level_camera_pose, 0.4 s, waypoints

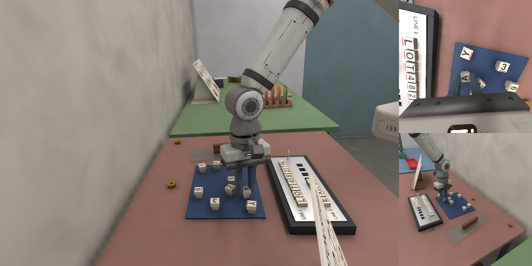R 86 360 505, 0 100 0, -98 0 -20, 20. Base. Camera 397, -3 37 93, 100 9 0
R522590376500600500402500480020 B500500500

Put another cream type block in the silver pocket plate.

R523580377500600500405500468000
